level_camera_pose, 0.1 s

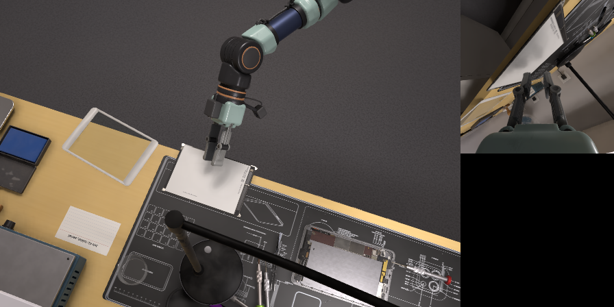R -37 912 373, -26 58 -77, 55 -57 -61, 23. Base. Camera 962, 0 92 39, 100 0 0
R491728343474558423555443439023 B500500500

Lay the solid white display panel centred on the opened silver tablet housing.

R492729346472549418547432443023
